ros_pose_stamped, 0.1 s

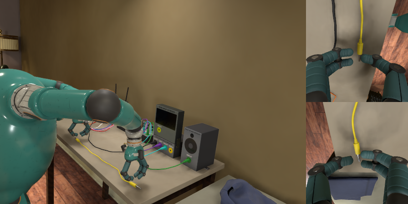R 330 -427 35, 1 -13 -99, 100 8 0, 14, tips 0 -16 129, 12 15 130, -12 15 131. L 332 121 34, 0 14 -99, -100 5 0, 14, tips 0 16 130, 12 -15 131, -12 -15 131. Base. Camera -207 -1089 554, 66 72 -22, 75 -65 9
right_pose: {position: {x: 0.3295, y: -0.4274, z: 0.0352}, orientation: {x: 0.676, y: 0.734, z: -0.044, w: 0.046}}
right_gripper: {position: 0.0144}
right_thumb: {thumb_x: 0.0000, thumb_y: -0.0163, thumb_z: 0.1291}
right_index: {index_x: 0.0115, index_y: 0.0153, index_z: 0.1305}
right_middle: {middle_x: -0.0115, middle_y: 0.0152, middle_z: 0.1308}
left_pose: {position: {x: 0.3316, y: 0.1212, z: 0.0337}, orientation: {x: -0.689, y: 0.722, z: 0.048, w: 0.049}}
left_gripper: {position: 0.0143}
left_thumb: {thumb_x: 0.0000, thumb_y: 0.0162, thumb_z: 0.1295}
left_index: {index_x: 0.0115, index_y: -0.0153, index_z: 0.1309}
left_middle: {middle_x: -0.0115, middle_y: -0.0152, middle_z: 0.1309}
base: {forward: 0.0000, left: 0.0000, turn_left: 0.000}

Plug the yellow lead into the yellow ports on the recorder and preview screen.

right_pose: {position: {x: 0.3297, y: -0.4164, z: 0.0192}, orientation: {x: 0.644, y: 0.763, z: -0.042, w: 0.048}}
right_gripper: {position: 0.0143}
right_thumb: {thumb_x: 0.0000, thumb_y: -0.0158, thumb_z: 0.1291}
right_index: {index_x: 0.0115, index_y: 0.0148, index_z: 0.1303}
right_middle: {middle_x: -0.0115, middle_y: 0.0146, middle_z: 0.1306}
left_pose: {position: {x: 0.3256, y: 0.1153, z: 0.0167}, orientation: {x: -0.693, y: 0.717, z: 0.049, w: 0.051}}
left_gripper: {position: 0.0148}
left_thumb: {thumb_x: 0.0000, thumb_y: 0.0163, thumb_z: 0.1297}
left_index: {index_x: 0.0115, index_y: -0.0148, index_z: 0.1307}
left_middle: {middle_x: -0.0115, middle_y: -0.0147, middle_z: 0.1307}
